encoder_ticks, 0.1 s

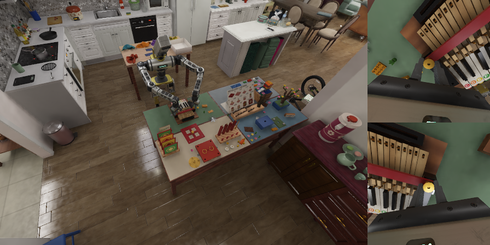R joints 80 -2 -98 44 88 -78 13, 548 1 82, 0 0 -100, 56 -83 0, 25. L joints 83 36 -101 73 89 -74 -13, 532 230 83, 1 1 -100, -77 -63 -1, 26. Torso joints 454. Base. Camera 1614 -348 1407, -55 23 -80, 36 93 3
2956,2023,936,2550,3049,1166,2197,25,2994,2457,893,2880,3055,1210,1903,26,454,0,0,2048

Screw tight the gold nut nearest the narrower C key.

2955,2023,938,2550,3046,1165,2159,0,2992,2458,896,2879,3054,1209,1943,0,454,0,0,2048
